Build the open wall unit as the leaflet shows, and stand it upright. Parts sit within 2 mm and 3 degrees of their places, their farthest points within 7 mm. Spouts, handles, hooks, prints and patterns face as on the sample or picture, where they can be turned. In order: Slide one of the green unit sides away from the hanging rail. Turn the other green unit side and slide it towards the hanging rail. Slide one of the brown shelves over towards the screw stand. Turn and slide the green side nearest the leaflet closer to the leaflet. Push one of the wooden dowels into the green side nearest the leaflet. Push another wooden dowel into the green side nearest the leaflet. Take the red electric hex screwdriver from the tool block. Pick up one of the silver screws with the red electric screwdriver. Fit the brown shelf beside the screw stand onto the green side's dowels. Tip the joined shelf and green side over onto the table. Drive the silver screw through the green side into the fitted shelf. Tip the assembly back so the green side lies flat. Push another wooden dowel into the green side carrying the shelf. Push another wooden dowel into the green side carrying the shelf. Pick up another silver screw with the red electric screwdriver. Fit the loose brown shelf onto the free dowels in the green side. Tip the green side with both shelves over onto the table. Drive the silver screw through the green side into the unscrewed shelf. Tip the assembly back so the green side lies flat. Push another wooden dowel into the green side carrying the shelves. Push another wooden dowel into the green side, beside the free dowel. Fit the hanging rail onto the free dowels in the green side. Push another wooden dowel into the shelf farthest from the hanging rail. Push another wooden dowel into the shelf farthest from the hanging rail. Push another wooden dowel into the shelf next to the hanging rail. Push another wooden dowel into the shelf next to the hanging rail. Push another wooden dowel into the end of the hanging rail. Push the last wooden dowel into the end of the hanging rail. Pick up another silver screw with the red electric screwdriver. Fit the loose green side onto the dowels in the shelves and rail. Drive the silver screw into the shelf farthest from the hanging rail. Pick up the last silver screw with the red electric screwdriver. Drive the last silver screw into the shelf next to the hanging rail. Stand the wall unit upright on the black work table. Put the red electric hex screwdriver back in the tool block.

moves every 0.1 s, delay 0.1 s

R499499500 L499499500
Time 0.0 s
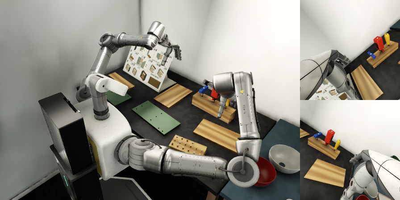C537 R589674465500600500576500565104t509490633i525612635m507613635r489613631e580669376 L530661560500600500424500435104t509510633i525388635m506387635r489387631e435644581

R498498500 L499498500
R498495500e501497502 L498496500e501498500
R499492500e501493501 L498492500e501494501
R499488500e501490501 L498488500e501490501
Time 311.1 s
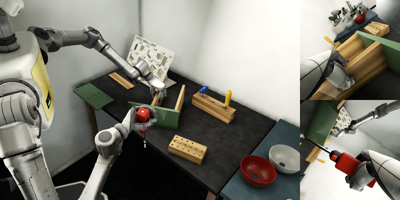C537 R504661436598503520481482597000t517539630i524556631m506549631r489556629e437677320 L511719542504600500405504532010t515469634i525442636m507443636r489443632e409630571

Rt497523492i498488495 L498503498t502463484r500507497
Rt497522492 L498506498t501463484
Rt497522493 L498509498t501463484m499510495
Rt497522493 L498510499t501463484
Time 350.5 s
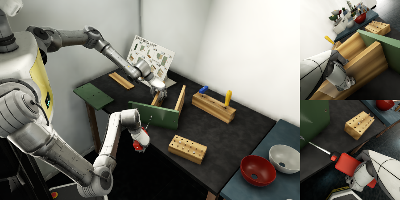C537 R483737465464590525586543471000t517540629i524557631m506549630r489557630e450687375 L512720543505600500405505532010t515469634i525443635m506443635r489443632e410630570

Rt502523492 Lt504463484
Rt502523492 Lt504463484
R502496505t502523492 Lt504463484
Rt502523492 Lt504463484
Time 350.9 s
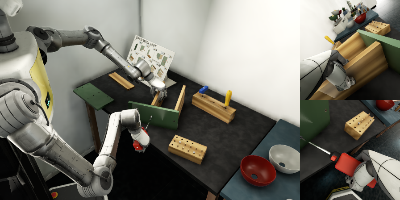C537 R483737465464590525586543471000t517540629i524557631m506549630r489557630e450687375 L512720543505600500405505532010t515469634i525443635m506443635r489443632e410630570

Rt502523492 Lt504463484
Rt502523492 Lt504463484
Rt502523492 Lt504463484
Rt502523492 Lt504463484
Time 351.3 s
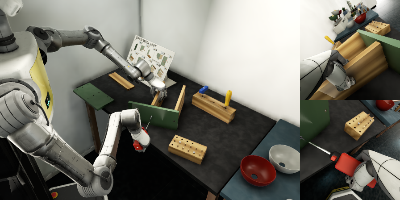C537 R483737465464590525586543471000t517540629i524557631m506549630r489557630e450687375 L512720543505600500405505532010t515469634i525443635m506443635r489443632e410630570

Rt502523492 Lt504463484
Rt502523492 Lt504463484
Rt502523492 Lt504463484
Rt502523492 Lt504463484
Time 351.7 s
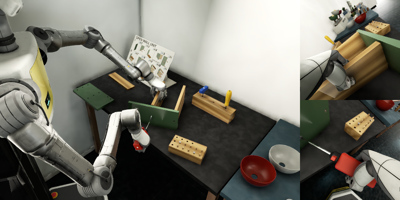C537 R483737465464590525586543471000t517540629i524557631m506549630r489557630e450687375 L512720543505600500405505532010t515469634i525443635m506443635r489443632e410630570

Rt502523492 Lt504463484
Rt502523492 Lt504463484
Rt502523492 Lt504463484
Rt502523492 Lt504463484
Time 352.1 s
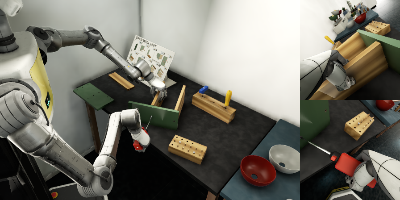C537 R483737465464590525586543471000t517540629i524557631m506549630r489557630e450687375 L512720543505600500405505532010t515469634i525443635m506443635r489443632e410630570

Rt502523492 Lt504463484
Rt502523492 Lt504463484
Rt502523492 Lt504463484
Rt502523492 Lt504463484
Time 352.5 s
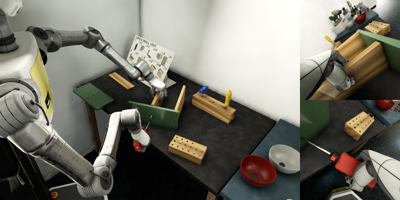C537 R483737465464590525586543471000t517540629i524557631m506549630r489557630e450687375 L512720543505600500405505532010t515469634i525443635m506443635r489443632e410630570

Rt502523492 Lt504463484
Rt502523492 Lt504463484
Rt502523492 Lt504463484
Rt502523492 Lt504463484
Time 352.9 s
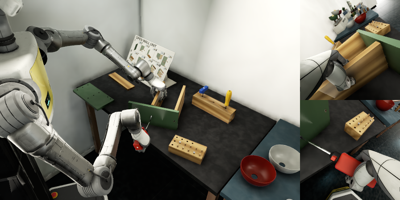C537 R483737465464590525586543471000t517540629i524557631m506549630r489557630e450687375 L512720543505600500405505532010t515469634i525443635m506443635r489443632e410630570

Rt502523492 Lt504463484
Rt502523492 Lt504463484
Rt502523492 Lt504463484
Rt502523492 Lt504463484
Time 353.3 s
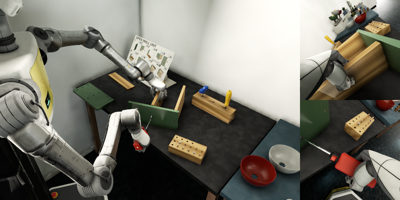C537 R483737465464590525586543471000t517540629i524557631m506549630r489557630e450687375 L512720543505600500405505532010t515469634i525443635m506443635r489443632e410630570

Rt502523492 Lt504463484
Rt502523492 Lt504463484
Rt502523492 Lt504463484
Rt502523492 Lt504463484
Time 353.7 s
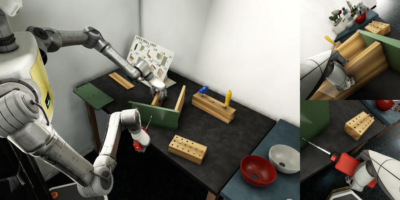C537 R483737465464590525586543471000t517540629i524557631m506549630r489557630e450687375 L512720543505600500405505532010t515469634i525443635m506443635r489443632e410630570

Rt502523492 Lt504463484
Rt502523492 Lt504463484
Rt502523492 Lt504463484
Rt502523492 Lt504463484
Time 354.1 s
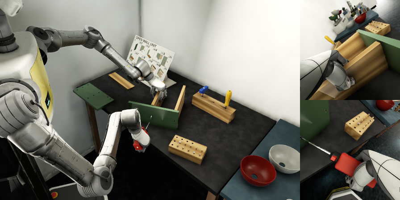C537 R483737465464590525586543471000t517540629i524557631m506549630r489557630e450687375 L512720543505600500405505532010t515469634i525443635m506443635r489443632e410630570

Rt502523492 Lt504463484
Rt502523492 Lt504463484
Rt502523492 Lt504463484
Rt502523492 Lt504463484
